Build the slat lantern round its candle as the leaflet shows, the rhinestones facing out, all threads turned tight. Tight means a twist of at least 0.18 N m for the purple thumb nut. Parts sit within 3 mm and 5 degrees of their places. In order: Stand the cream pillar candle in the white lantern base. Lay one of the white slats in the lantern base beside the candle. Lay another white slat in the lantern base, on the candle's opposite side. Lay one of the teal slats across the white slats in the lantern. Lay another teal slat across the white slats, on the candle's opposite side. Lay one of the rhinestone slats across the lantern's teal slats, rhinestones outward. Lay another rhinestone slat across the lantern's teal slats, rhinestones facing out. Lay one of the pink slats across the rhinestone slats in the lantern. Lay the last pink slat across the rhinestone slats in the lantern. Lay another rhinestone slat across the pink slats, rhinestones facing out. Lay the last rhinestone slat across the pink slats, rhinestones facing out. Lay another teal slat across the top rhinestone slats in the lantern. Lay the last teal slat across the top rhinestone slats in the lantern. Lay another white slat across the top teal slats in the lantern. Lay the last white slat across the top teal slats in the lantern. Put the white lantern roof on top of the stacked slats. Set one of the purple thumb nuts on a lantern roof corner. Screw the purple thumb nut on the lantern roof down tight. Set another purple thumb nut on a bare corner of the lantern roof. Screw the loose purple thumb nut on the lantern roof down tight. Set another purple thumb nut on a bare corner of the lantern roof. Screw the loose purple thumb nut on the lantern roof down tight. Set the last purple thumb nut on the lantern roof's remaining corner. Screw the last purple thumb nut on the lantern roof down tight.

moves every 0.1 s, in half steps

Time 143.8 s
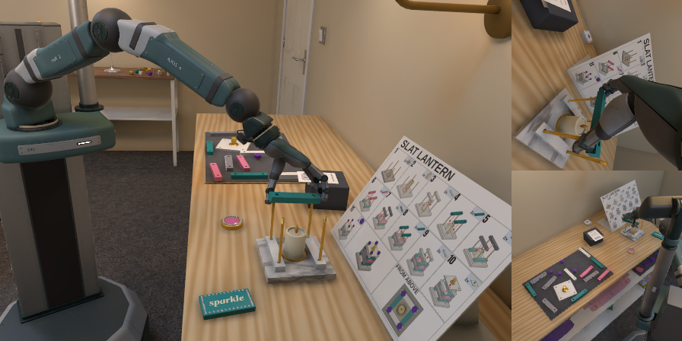C523 R526602453507590457599500515096t515489623i521614619m504615621e417521497

Rt500504501i500496502m500497501
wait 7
R499500498
hold
hold
R499510498
R499518498
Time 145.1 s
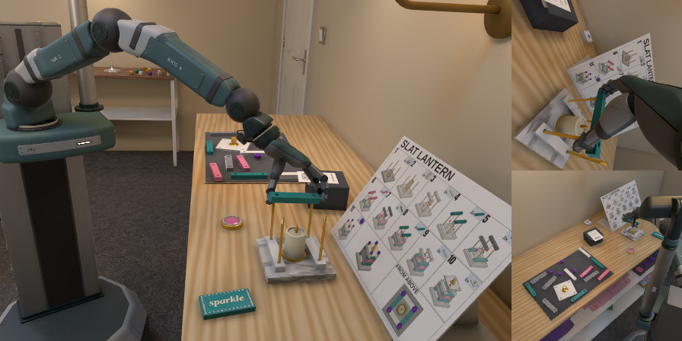C523 R526603453507590457599500515096t515492624i522613620m504614621e418521497

R499524498
R499524498m500499500
R499522498i499498501
R499520498
R499522498i499499500
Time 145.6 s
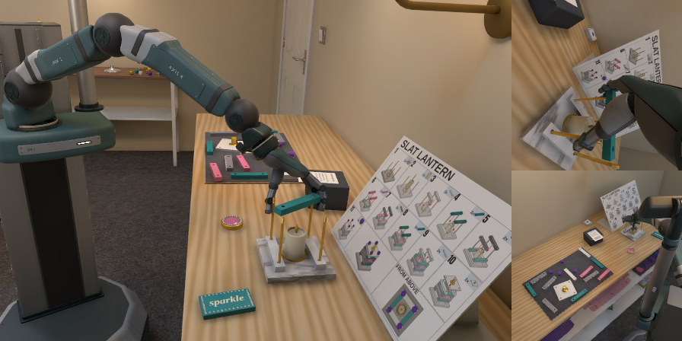C523 R525609453507590457599500515096t515493624i521611621m504613621e419523496

R500522500
R502522499m500499500
R502520499
R500522500
R498522501t500505502i500496503m500496503
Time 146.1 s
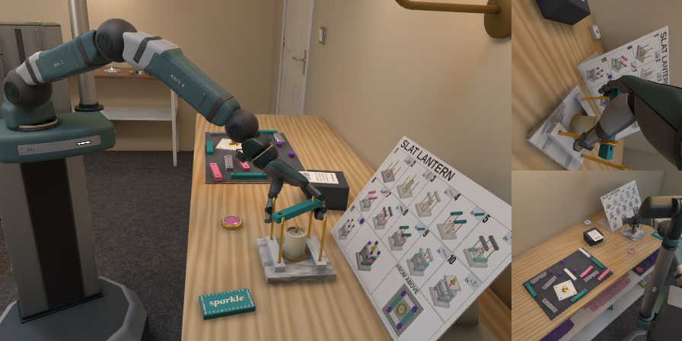C523 R525615452507590457599500515096t515493624i521611621m504612621e420527496

R500522500
R500516500i500496502m500496502
Rt500505501i500496501m500496501
R500504500
Rt499505501
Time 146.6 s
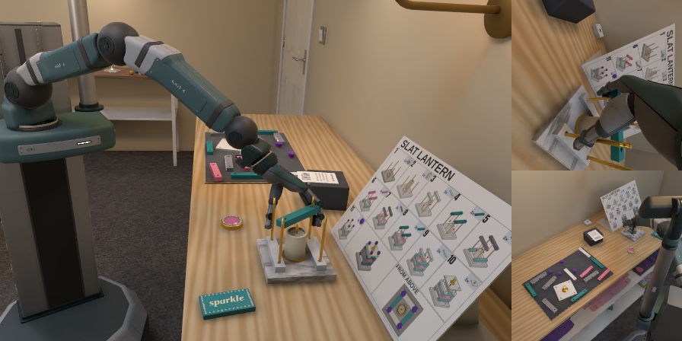C523 R525618453507590457599500515096t516495625i521605624m505609623e421528496

R500500500m499498501
Rt500507501i500498502m499495503
Rt500506501m499496502
Rt500502500i500499500m500498500
Rt500498500i500502499m500501499
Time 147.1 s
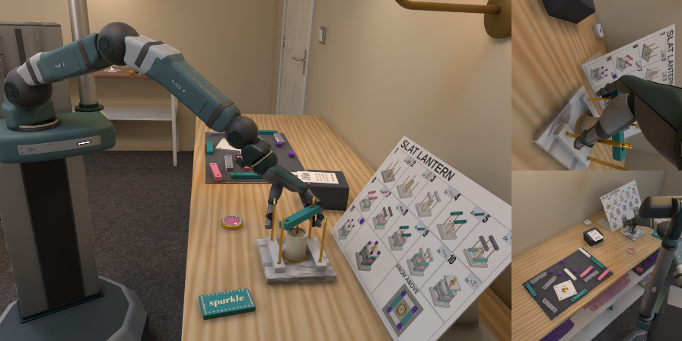C523 R525618453506590457599500516095t515495625i521603625m505609624e421528496

Rt500496499i500505498m500503497
Rt500495499i500507498m500505496
Rt500487495i500516491m500516488
Rt502483492m500513491
Rt502486492i500509494m500507496
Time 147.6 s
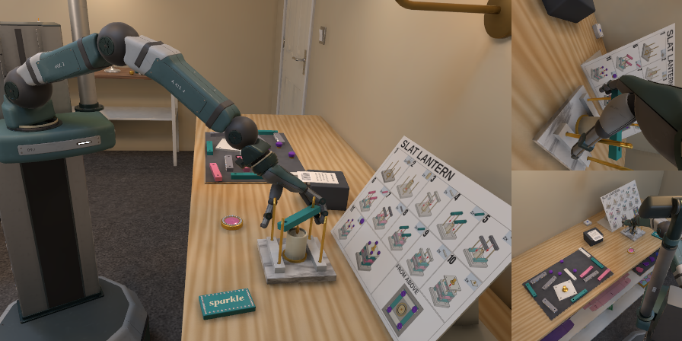C523 R525618453507590457599500515096t516481620i521617618m505623614e421528496

Ri500502498m500497503
Rt498497497
hold
hold
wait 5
R501498502
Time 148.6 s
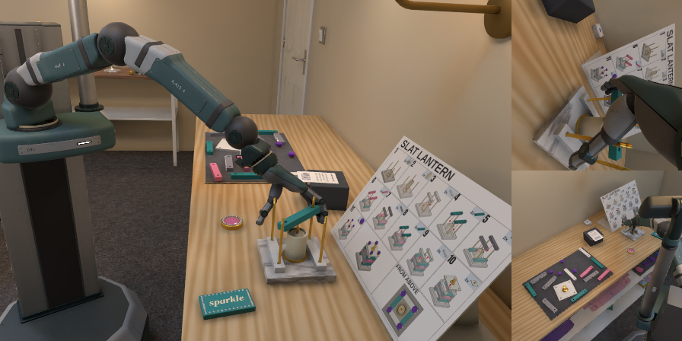C523 R525618453507590457599500515096t515474615i521619616m505620617e421528496

hold
R500500500
hold
R498500501
R499494513500498500500
R503488528500496500500
R502472533500496500500
